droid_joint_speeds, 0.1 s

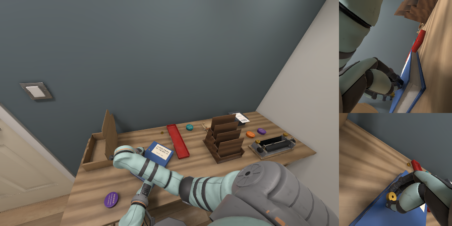R joints 27 4 -27 94 29 -140 133, 467 -145 48, 0 0 -100, 56 -83 0, 17, tips 10 25 104, 21 54 106, 5 55 106. L joints 16 8 -64 97 -36 -35 47, 353 -143 41, 63 -29 -72, -33 73 -59, 0, tips 10 -38 103, 18 -40 105, 3 -42 106. Torso joints 283. Base. Camera 108 -52 645, 62 -49 -61, -59 -81 5

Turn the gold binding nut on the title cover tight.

[0.02, 0.76, -0.51, 0.46, 0.36, 0.79, -0.95, 0.75, 0.007, -0.009, 0.002, 0.000, 0.000, 0.000, 0.000, 0.000, 0.000, 0.00, -0.01, 0.00, -0.01, 0.00, 0.00, 0.00, 1.00, 0.000, 0.000, 0.000, 0.000, 0.000, 0.000, 0.000, 0.000, 0.000, 0.000, 0.000, 0.000, 0.00]
